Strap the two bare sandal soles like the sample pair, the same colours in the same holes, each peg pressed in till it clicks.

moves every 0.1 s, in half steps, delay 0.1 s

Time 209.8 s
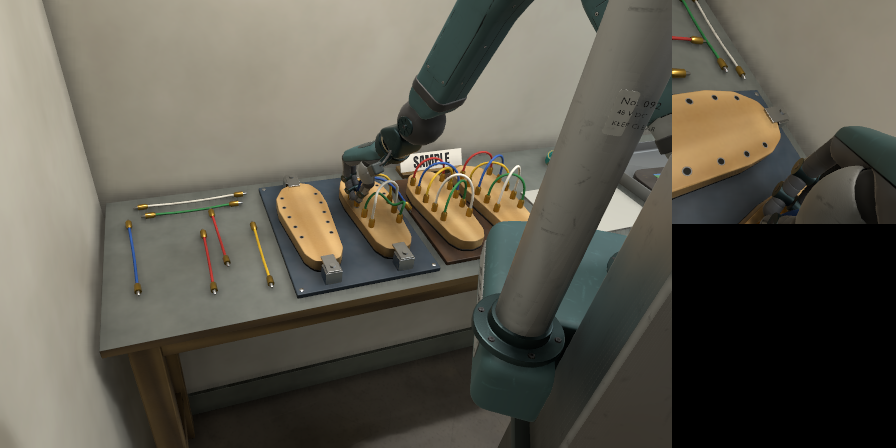C537 R518635450502600503436499577000t517542623i521554624m504550621e563504396

R499524497
Rt497503500
hold
hold
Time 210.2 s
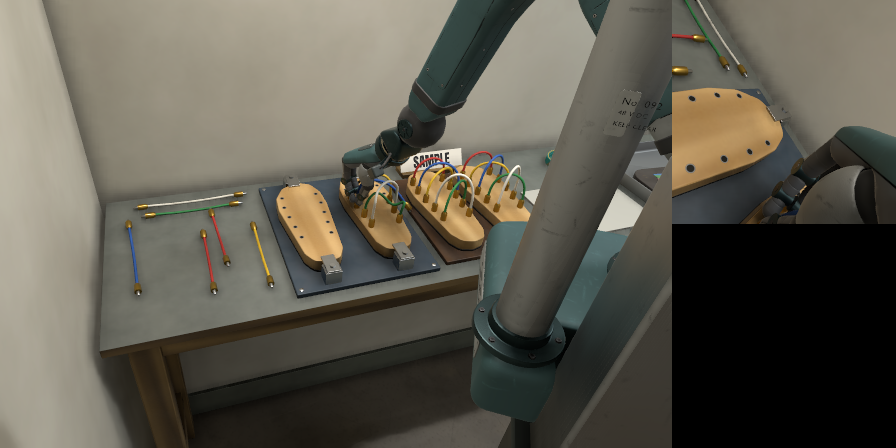C537 R518636450502600503436499577000t516541624i521554624m504549621e563505397

hold
R500510500t499501499i500504501m500503504
R500502500
R499498502m500502504
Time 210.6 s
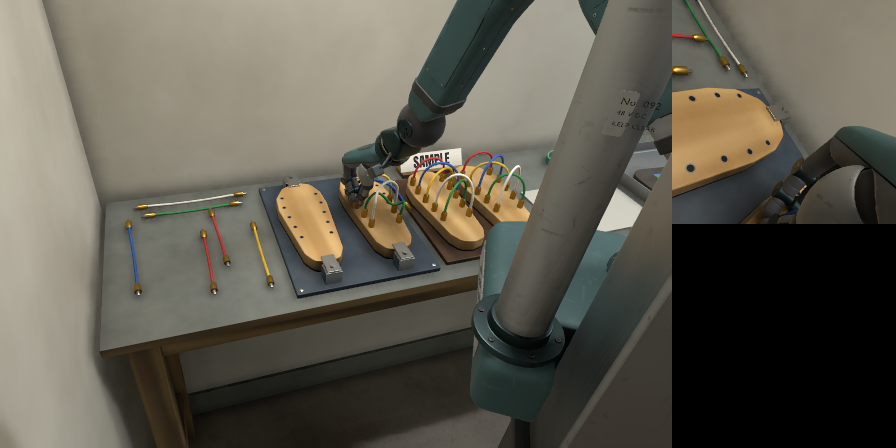C537 R518635450502600503436499577000t516540625i521555624m504549622e563505397

R498496499i500502501m500500503
R498494499t500501500i500502501m500499502
R500494500m500497501
Rt500503499i500498499m500501500
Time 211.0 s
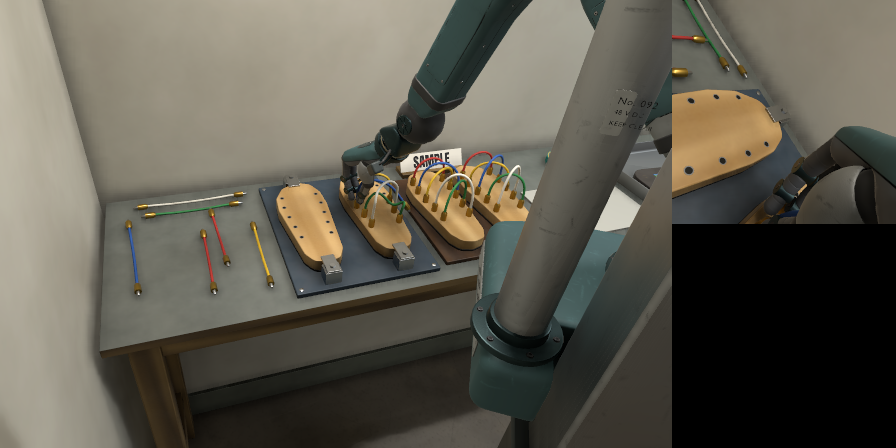C537 R518634450502600502436500577000t515540624i521558626m504549625e564504396

Rt500505499i500496499m500500499
hold
Rt500505499
Rt500504499
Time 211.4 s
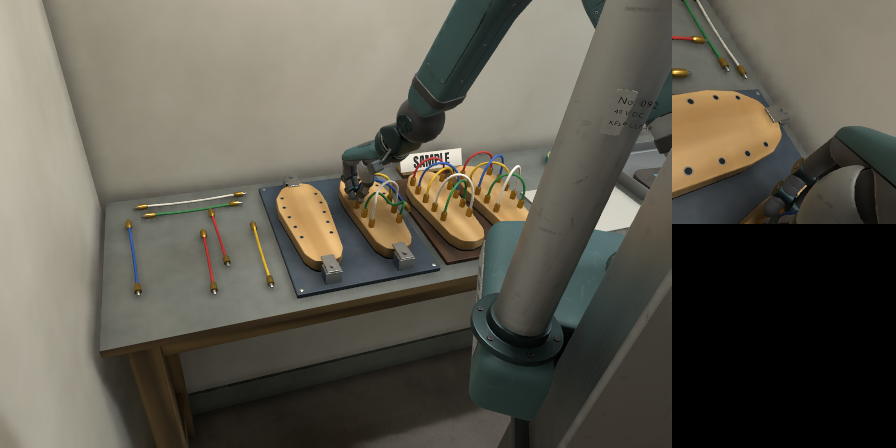C537 R518634450502600502436500577000t515541625i521555625m505549625e564504396

R499498504t500500499i500502500m500504500
R494496504t500492500i500506501m500511501
R486488497500498500500t500488500i500509501m500514501
R480476486500494500500t500489500i500508500m500515501
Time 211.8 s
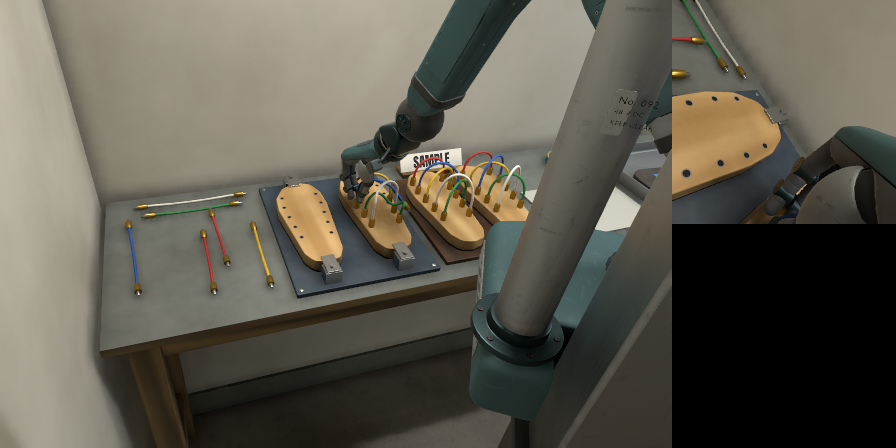C537 R518634450502600502436500577004t515537624i521559625m505553624e564504396

R477456482500494500500m499513501
R483440483500494500500m500505500
R503430493502500501500t500499500m500501500
R528434504502506501500m500498500
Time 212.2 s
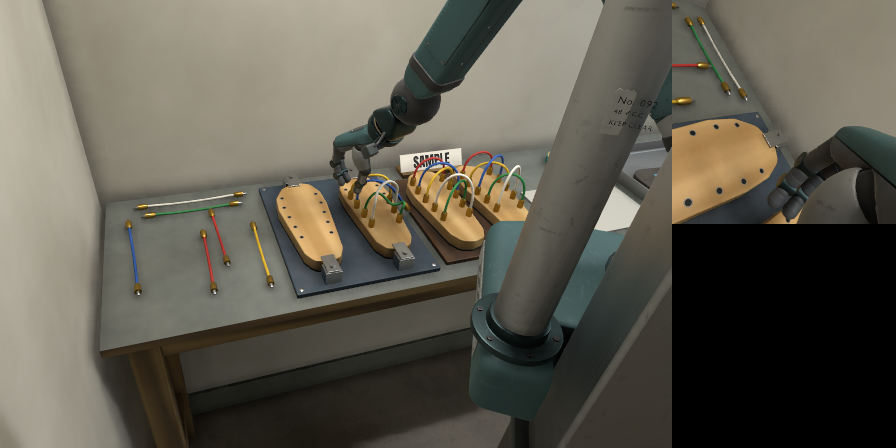C537 R514624447502600502433500574023t515528624i521565625m504567625e565499390

R562458517502512501500
R586484527504518501500
R596500530504520501500
R596506530504520501500
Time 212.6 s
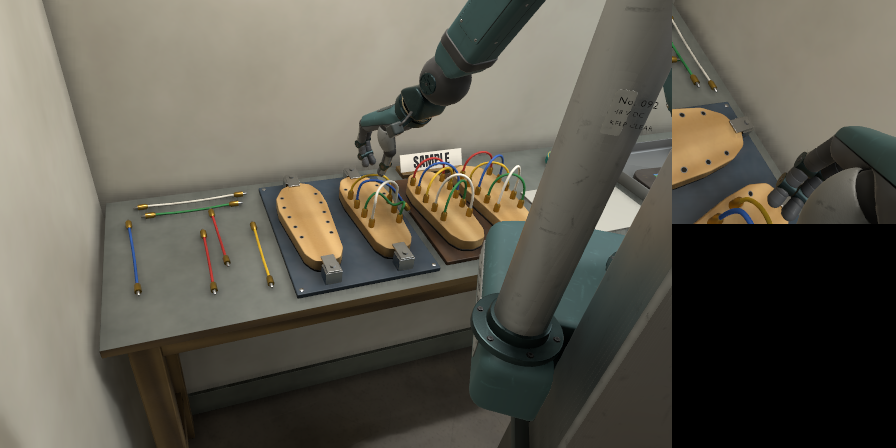C537 R527616451501600504441497581023t515528625i521565625m504566625e574493386

R584518528503518499500
R570532525503514499500
R553542518503510499500
R538542512502508501500
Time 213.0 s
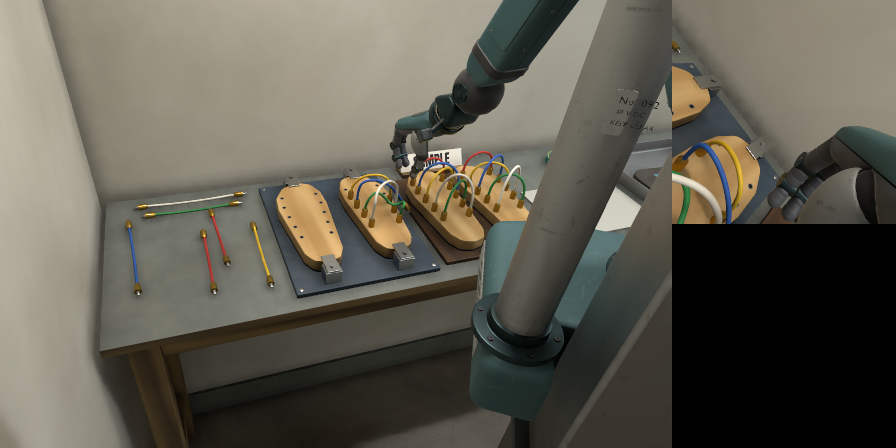C537 R543621456502600506451496587023t515528625i521565625m504565625e579493389

R521526506
hold
hold
R502500501500500500500
hold
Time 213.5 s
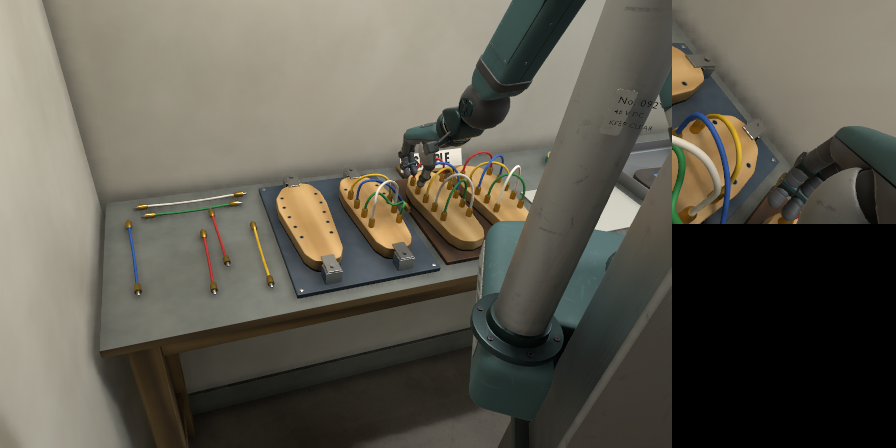C537 R546626457502600507453495588023t515528625i521565625m504565625e579496394

hold
R499510497500510511500
R498522493503520520500
R497530492503526527500
R497530492503524527500
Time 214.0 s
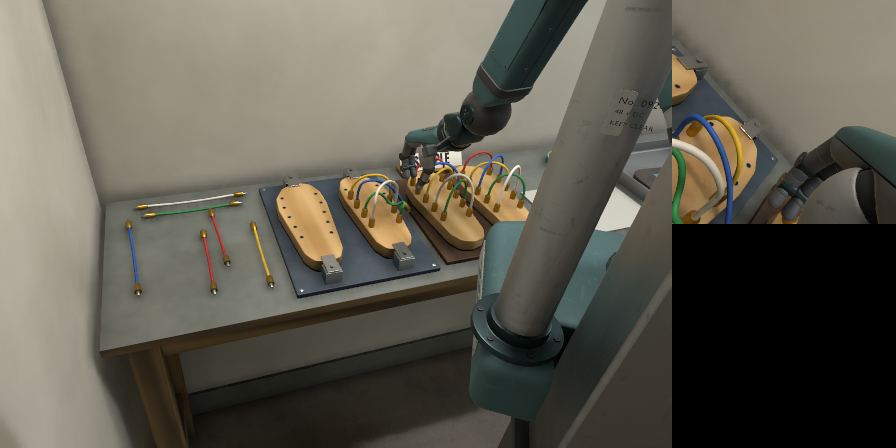C537 R546628456495600507460491591023t515528625i521565625m504565625e578497396

R492534493503522527500
R490536494502516522500
R484536496501508513500
R484530498500502506500
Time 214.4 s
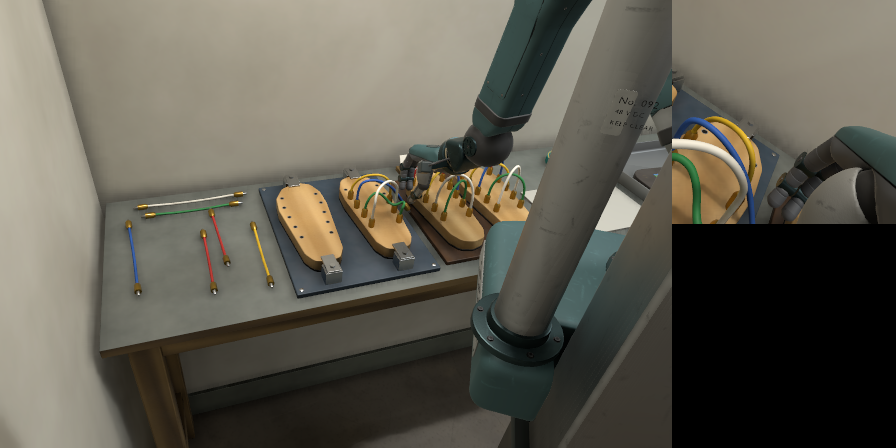C537 R544635455479597511477484596023t515528625i521565625m504565625e575504402

R490516498
hold
R500500500
hold
R500500500t500504500i500497500m500497500
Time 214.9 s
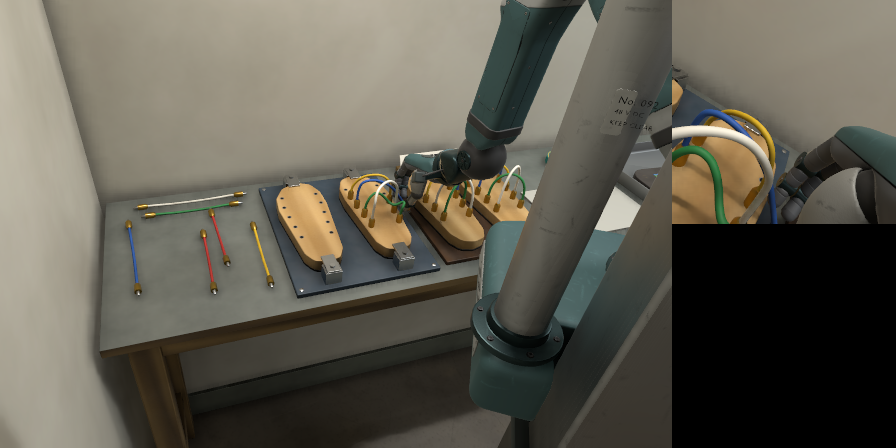C537 R541638455476596511478483596023t515528625i521565625m504565625e572507405

Ri501497500
Rt500504500m500496500
Rt500505500i500497500m500496499
Rt500505500m500496499
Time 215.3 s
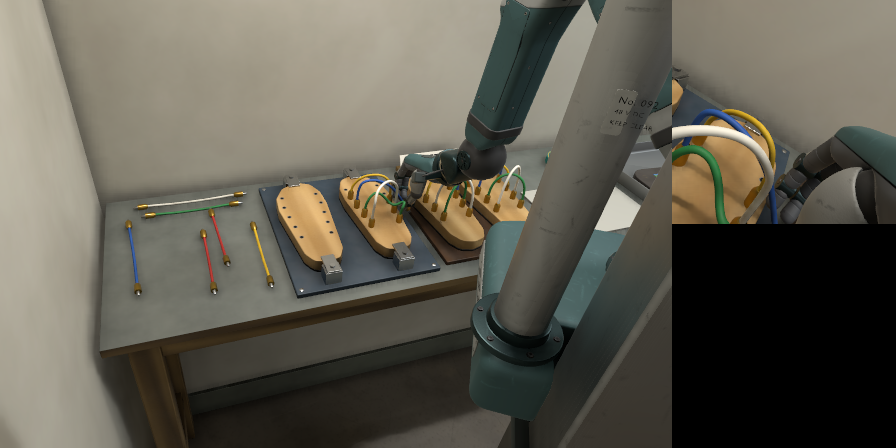C537 R541639455476596511478483596016t515532625i522563625m504562625e572507405

Rt501505500i500497500m500496499
Rt501506499i500497500m500496499
Rt501505499i500497500m500496499
Ri499496500m500496499
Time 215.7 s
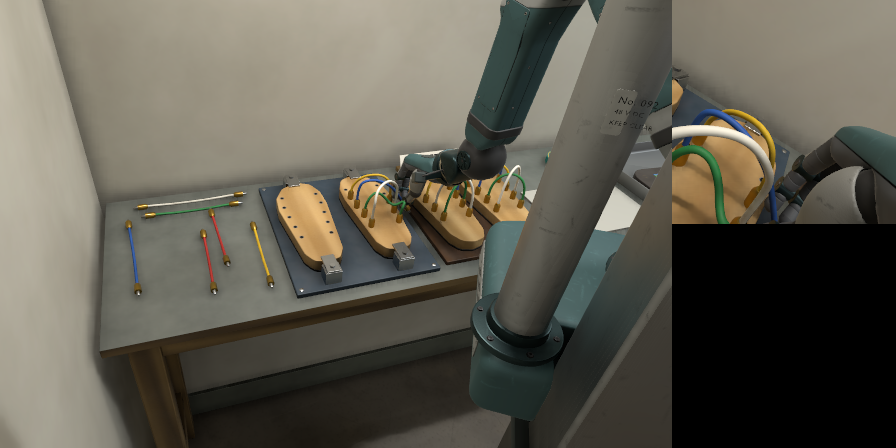C537 R541639455476596511478483596006t516537624i522559625m504558624e572507405

Ri499496499m500496499
Ri499495499m500496499
Ri500494498m500496498
Rt500502500m501495498
